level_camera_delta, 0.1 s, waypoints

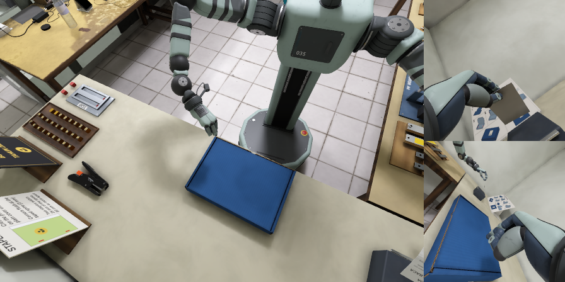R -31 649 387, 25 91 -33, 54 -41 -73, 0, tips 18 37 68, 15 39 104, 5 36 62, -8 34 56. L 530 631 5, -68 47 -56, 25 87 43, 0, tips 13 -38 103, 18 -46 105, 4 -48 105, -11 -51 101. Base. Camera 1606, -6 87 48, 100 6 0

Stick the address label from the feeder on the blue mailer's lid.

R500500501t500500500i499502501m500500500r500500500 L500492502501500499500t501493497i499508497m500503499r500500500 B500500500
